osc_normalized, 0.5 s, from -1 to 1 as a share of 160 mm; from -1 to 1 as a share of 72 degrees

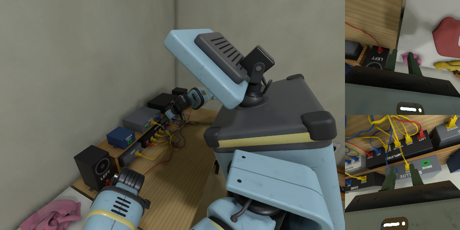R 564 -252 191, 66 -8 -75, 12 99 0, 35. L 470 284 140, 50 0 -87, 0 100 0, 28. Base. Camera 111 492 706, 41 -77 -48, -89 -46 -1

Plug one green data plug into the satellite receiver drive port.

[-0.438, -0.581, -0.086, 0.013, 0.031, -0.465, 0.44, 0.000, 0.000, 0.000, 0.000, 0.000, 0.000, 0.49, 0.000, 0.000, 0.000]
